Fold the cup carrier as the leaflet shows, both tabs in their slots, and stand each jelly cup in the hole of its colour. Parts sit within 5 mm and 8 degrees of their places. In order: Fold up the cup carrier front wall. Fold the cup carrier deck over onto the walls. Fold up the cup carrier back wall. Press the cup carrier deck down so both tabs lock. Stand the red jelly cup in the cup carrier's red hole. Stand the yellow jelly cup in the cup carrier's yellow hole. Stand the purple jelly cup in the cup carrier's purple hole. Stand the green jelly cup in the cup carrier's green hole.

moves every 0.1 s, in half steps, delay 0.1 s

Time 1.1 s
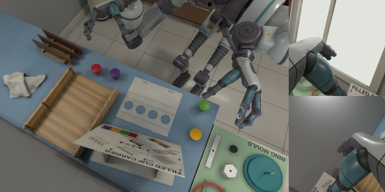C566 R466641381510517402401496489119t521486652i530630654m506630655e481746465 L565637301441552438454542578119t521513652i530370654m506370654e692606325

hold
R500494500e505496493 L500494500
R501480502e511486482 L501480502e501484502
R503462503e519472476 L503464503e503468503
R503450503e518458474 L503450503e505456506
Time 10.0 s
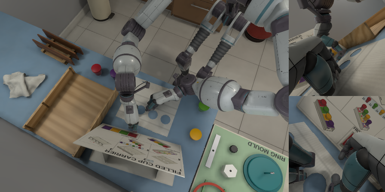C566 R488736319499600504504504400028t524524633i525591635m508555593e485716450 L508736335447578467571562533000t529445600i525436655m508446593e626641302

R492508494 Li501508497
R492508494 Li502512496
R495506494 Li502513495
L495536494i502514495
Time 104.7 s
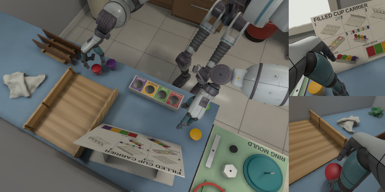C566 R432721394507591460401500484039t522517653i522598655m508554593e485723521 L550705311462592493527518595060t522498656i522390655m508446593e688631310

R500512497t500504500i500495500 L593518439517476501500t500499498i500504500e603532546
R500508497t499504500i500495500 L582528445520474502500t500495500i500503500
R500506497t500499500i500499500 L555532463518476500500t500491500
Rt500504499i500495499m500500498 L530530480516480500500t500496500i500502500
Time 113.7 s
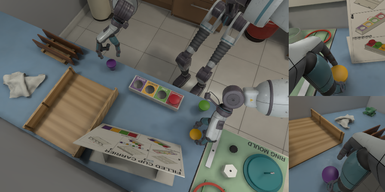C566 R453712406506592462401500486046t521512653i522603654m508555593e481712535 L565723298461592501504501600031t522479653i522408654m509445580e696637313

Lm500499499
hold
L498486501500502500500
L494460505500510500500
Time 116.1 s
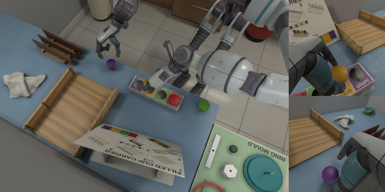C566 R453713405505592462401500487046t521512653i522603654m508555593e481712535 L509711360469592523560500580032t522479653i522408654m509444579e630626302

hold
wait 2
L502500499
L503498497
hold
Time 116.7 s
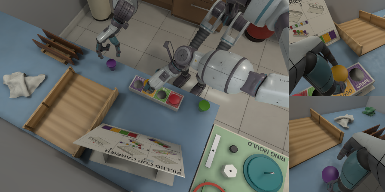C566 R453713406505592462401500487046t521512653i522603654m508555593e481712535 L509711360469592523560500580032t522479653i522408654m509444579e630626302

hold
hold
L503520500
L506538498
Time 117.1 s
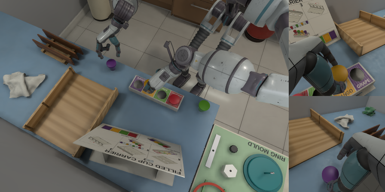C566 R453713406505592462401500487046t521512653i522603654m508555593e481712535 L510711359469592523560500580032t522479653i522408654m509444579e631626302

L506546498
L503538497
L500532500
L500526500
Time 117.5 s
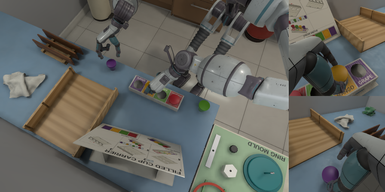C566 R453713405505592462401500487046t521512653i522603654m508555593e481712535 L510719359469592523560500580032t522479653i522408654m509444579e630631301

L500518500
L501512502t500491499i501509499
L500506500t500497500i500503500
L500502500t500501500i500499500
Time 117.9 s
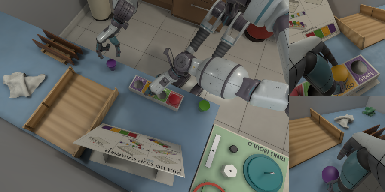C566 R453713406505592462401500487046t521512653i522603654m508555593e481712535 L510723359469592523560500580032t522479653i522408655m509444579e629633301

hold
hold
Lt500501500i500499500
Lt500503500i500497500
Lt500507500i500492500m500501504
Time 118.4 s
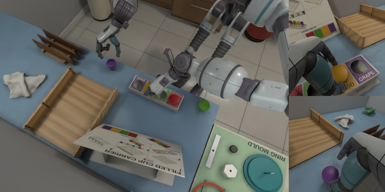C566 R453713406505592462401500487046t521512653i522603654m508555593e481712535 L510723359469592523560500580036t522481653i521406655m509444579e629633301

Lt500507500i500491500m500501508
Lt500504500i500494500m500502509
Lt500501500i500498500m500500507
Lm500500505
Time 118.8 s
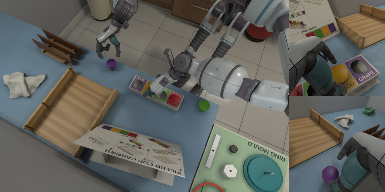C566 R453713406505592462401500487046t521512653i522603654m508555593e481712535 L510723359469592523560500580046t522488653i521397655m509446588e629633301

Lm500499504
hold
Lm500500501
hold
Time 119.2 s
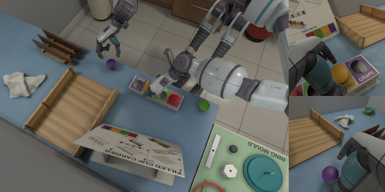C566 R453713406505592462401500487046t521512653i522603654m508555593e481712535 L510723359469592523560500580046t522488653i521397655m509446593e629633301

hold
R499522493 L512480495499508498500
R500542484t500502500i500498500 L528462487497516500500
R501548483t500505500i500495500e510516497 L557454475497520500500e600466496
R502536487i500495500e509516498 L584462465500520500500
R502524490t500504500i500495500 L600472459500516500500
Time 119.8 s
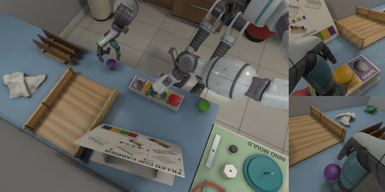C566 R453720403506592462401501487041t522515654i522600655m508555593e483716535 L518717356472593525568501574046t522488653i521397655m509446593e646627301

R502518493t500504500i500495500 L604480458500514500500
R500512494t500504500i500495500 L605488460500512497500
R500508497t500504500i500495500 L604492458500512497500
R502504499t500499500i499500500 L604496458500510500500
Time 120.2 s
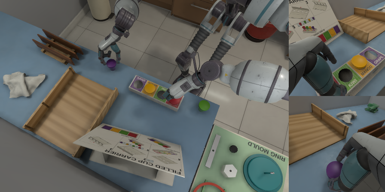C566 R454723402505592461401500487035t522520654i522594655m508555593e485717534 L539713348475593527574501567046t522488653i521397655m509446593e676626306

Rt500503500i500497500 L605498457500510500500
Rt500508499i501492499m500500496 L605498457500510497500
Rt501512498i502488498 L604498458500510497500
Rm500500496 L604500458499510498500
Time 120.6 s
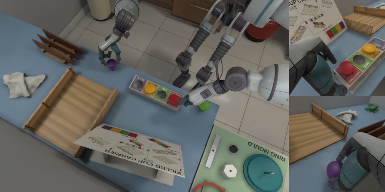C566 R454724402505592461401500487033t521521653i522593655m508555590e485717534 L560712340477593529579501561046t522488653i521397655m509446593e707632319

Rt501512498i502488498m500500496 L601502458499512498500
Ri501488499m500500496 L588502464499512498500
Rm500500496 L569500473500510497500e570558566
Rm500500496 L538500483e537530537
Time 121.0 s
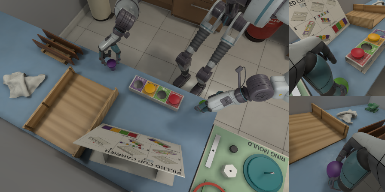C566 R454724402505592461401500487031t522522653i522592655m508555585e485717534 L579712333479593530584501555046t522488653i521397655m509446593e728647336

R497502500 Le512506511
Rm500500496
L499500498500500500500
hold
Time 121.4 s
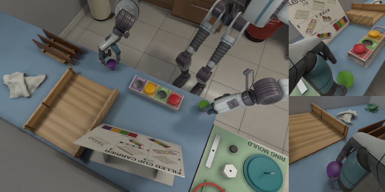C566 R453724402505592461401500487031t522522653i522592655m509555580e485717534 L582712331480593530584500554046t522488653i521397655m509446593e730648338

hold
R505476496500492500500
R512450490500486500500
R532432470500478500500
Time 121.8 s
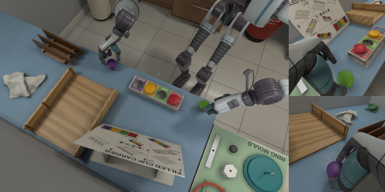C566 R454721401506592462401500484031t522522653i522592655m509555579e483716533 L582712331480593531584500554046t522488653i521397655m509446593e730648338

R556438449500476500500
R575456433500476500500
R584474428500478500500e486518420
R585490427500480500500e494522416
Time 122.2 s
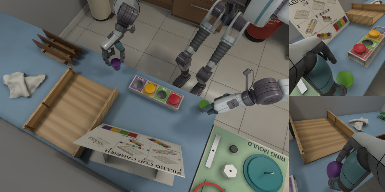C566 R466711391512592463405500469031t522522653i522592655m509555579e479717519 L582712331480593531584500554046t522488653i521397655m509446593e730648338

R585496427499482498500e501524415
R587498426499482498500e507524413
R584500428499482498500e509522416
R570506440500482500500e511518433
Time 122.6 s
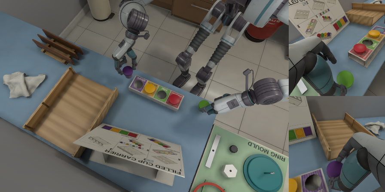C566 R484709376517592465410500457031t522522653i522592655m509555579e480722502 L582712331480593531584500554046t522488653i521397655m509446593e730648338

R552512456500484500500e510514457
R527510477e507508481
R509504492 L500500503
R500500500499500498500
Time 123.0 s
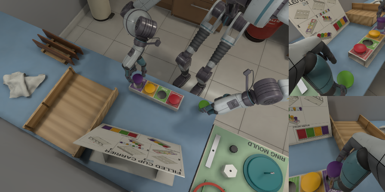C566 R493711368519592467414500449031t522522653i522592655m509555579e481723496 L582712331480593531584500554046t522488653i521397655m509446593e730648338

hold
R500500500
R499510498
R496526498
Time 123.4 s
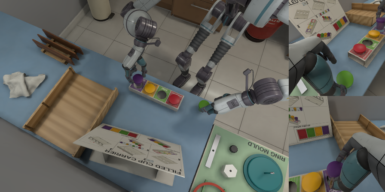C566 R493711368520592467414500449031t522522653i522592655m509555579e481724496 L582712331480593531584500554046t522488653i521397655m509446593e730649338

R496540498
R497542500
R500538500
R500530500
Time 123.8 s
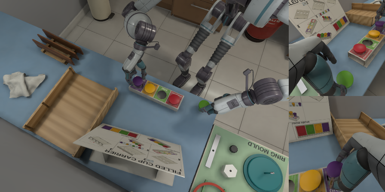C566 R492719368520592467414500449031t522522653i522592655m509555579e484726500 L582712331480593531584500554046t522488653i521397655m509446593e730649338

R501522502
R498514501
R500508500t501506500i501494499
R500504500t499500500i500499500
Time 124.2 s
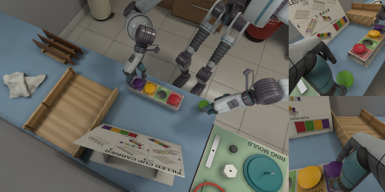C566 R493723368520592467414500449031t522522653i522592655m509555579e485727501 L582712331480593531584500554046t522488653i521397655m509446593e730649338

Rt500499500i500501500
hold
Rt500500499i500501500
Rt500499500i500501500
Rt500496500i500505500m500500501
Rt500491500i500510499m500499506
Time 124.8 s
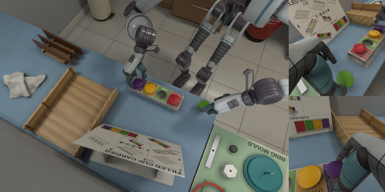C566 R493723368520592467414500449035t521519653i522594655m509555579e485728502 L582712331480593531584500554046t522488653i521397655m509446593e730649338

Rt500493500m500500507
Rt500497500i500504500m500500508
Rm500500507
Rt500501500m500500506
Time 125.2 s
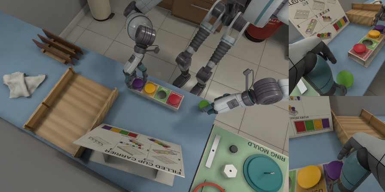C566 R493723368520592467414500449047t521512653i521604654m509554588e485728502 L582712331480593531584500554046t522488653i521397655m509446593e730649338

hold
hold
R498474501e485488492 L497522508
R493444504e476478481 L493544516t500498500i500502500
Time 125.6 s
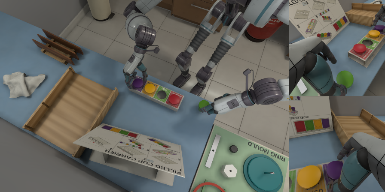C566 R493723368520592467414500449046t521512653i521603655m509554593e485727501 L582712331480593531584500554046t522488653i521397655m509446593e730648337

R476418512e464466483 L493550519t500494500i500505500
R458412525 L493538514
R436418539 L495526510t500495500i500505500
R423432548 L495516507t500496500i500505500
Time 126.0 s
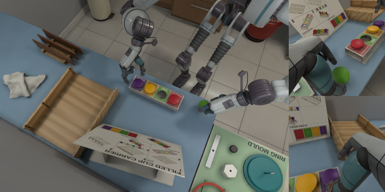C566 R487707372520592466414500449046t521512653i521603655m509554593e477719500 L581721334480593531584500554039t522483653i521401655m509446593e727646334

R411454556 L497510503t499496500i500505500
R408468558 L498508501t499496500i500505500
R403480559e482458581 Lt500497500i500501500
R406488557 Li500504500
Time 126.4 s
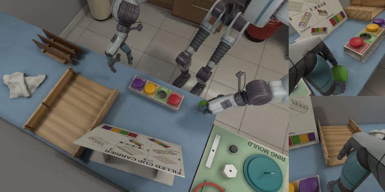C566 R469698383520592467414500449046t521512653i521603655m509554593e473711513 L580723335480593531584500554033t521479653i521406655m509446593e726645333

R423494548 Lt501493499i501508499m500500497
R446500533 L498502501t501489498i502512498m500501496
R472500516 Lm500500496
Lt500488498i501512498m500500496
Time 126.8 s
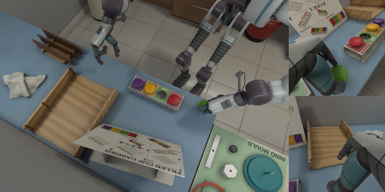C566 R455697391520592467414500449046t521512653i521603655m509554593e472707523 L580723335480593530584500554031t522478653i522408654m509446589e726645333

R500500500 Lm500500496
Lm500500496
hold
Lt501488499m500500496
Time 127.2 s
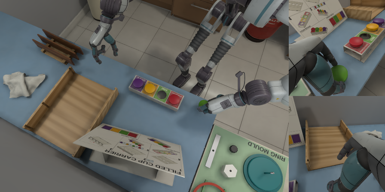C566 R454697391520592467414500449046t521512653i521603655m509554593e472707523 L580723335480593531584500554031t522478653i522408654m509446584e726645333

L500496500
L498472501500498500500m500500497
L491446502500494500500m500499498
L469422503500488500500
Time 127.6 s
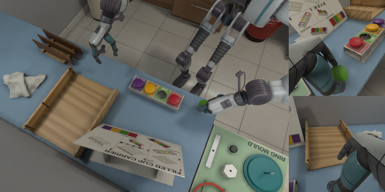C566 R454697391520592467414500449046t521512653i521603655m509554593e472707523 L580720335480593531584500555031t522478653i522408654m509446580e726646334

L443416504500484500500
L416432506500484500500e411422426
L397458506500486500500e377410415
L387484513502488499500e352416413
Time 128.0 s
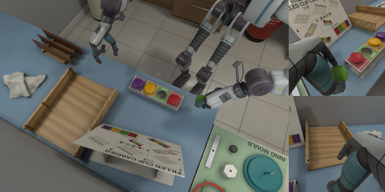C566 R454697391520592467414500449046t521512653i521603655m509554593e472707523 L570706336477593528578501562031t522478653i522408654m509445579e718637326

L383494514500488500500e344430423
L383500524500488500500e341446434
L387500534498486501500
L394500551498486501500
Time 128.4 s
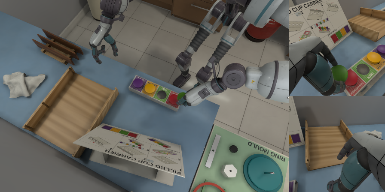C566 R454697391520592467414500449046t521512653i521603655m509554593e472707523 L547705338476593527573499569031t522478653i522408654m509445579e687622310

L407506564498484501500
L433524554500486500500
L463542537501488502500
L486536515
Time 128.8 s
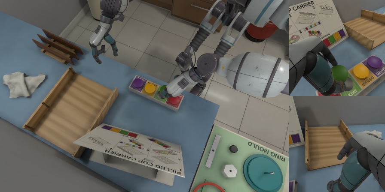C566 R454697391520592467414500449046t521512653i521603655m509554593e472706523 L528706349473593524566500576031t522478653i522408654m509445579e656617303

L498516504
hold
hold
hold
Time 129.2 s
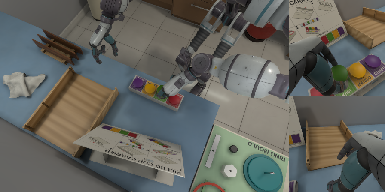C566 R454697391520592467414500449046t521512653i521603655m509554593e472707523 L526711351472593523563500577031t522478653i522408654m509445579e651621302

L500518497
L500536497
L500546497
L502542499500498500500
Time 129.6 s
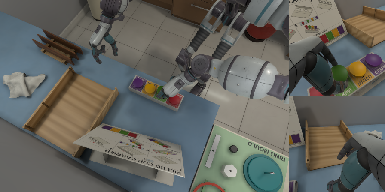C566 R454697391520592467414500449046t521512653i521603655m509554593e472707523 L526715351472593523563500577031t522478653i522408654m509445579e650624302

L502532499
L500526500
L500516500
L500514500t500491499i501509499m500499499
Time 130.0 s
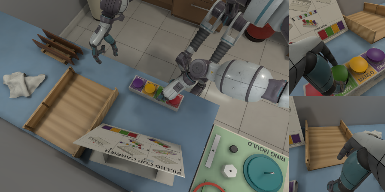C566 R454697391520592467414500449046t521512653i521603655m509554593e472707523 L526721351471593523563500578031t522478653i522408654m509445579e649627301

Lt500497500i500503500m500500499
L500504500t500501500i500499500m500501500
Lm500501501
Li500499500
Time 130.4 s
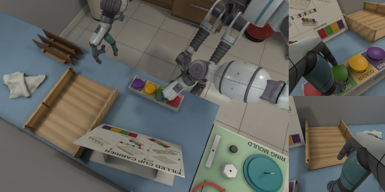C566 R454697391520592467414500449046t521512653i521603655m509554593e472707523 L526723351471593523563500578033t522480653i522407654m509445579e648628301

Lt500501500
Lt500502500i500497500
Lt500506500i500493500m500500504
Lt500508500i500491500m500500507
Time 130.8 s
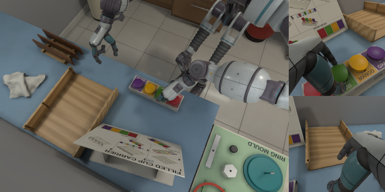C566 R454697391520592467414500449046t521512653i521603655m509554593e472707523 L526723351471593523563500578038t522483653i522403655m509446581e648628301

Lt500505500i500494500m500500508
Lm500500507
Lm500500506
hold
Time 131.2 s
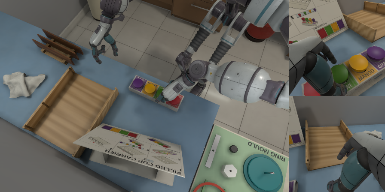C566 R454697391520592467414500449046t521512653i521603655m509554593e472707523 L526723351471593523563500578046t522488653i521397655m509446591e648628301

hold
L502474499e510490499
L503446497
L518416490
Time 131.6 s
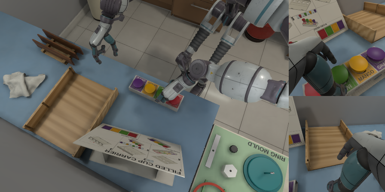C566 R454697391520592467414500449046t521512653i521603655m509554593e472706523 L527718351471593523563500578046t522488653i521397655m509446592e650626301

L535408483m500500501
L557412472
L575428462
L584440457e642500534
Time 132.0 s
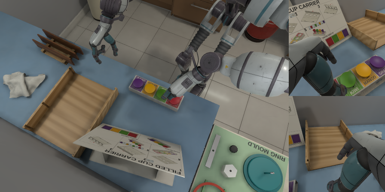C566 R454697391520592466414500449046t521512653i521603655m509554593e472706523 L537701346471593523563500578046t522488653i522397655m509446593e669617305

L584446457
L567458464
L547470475
L524486488
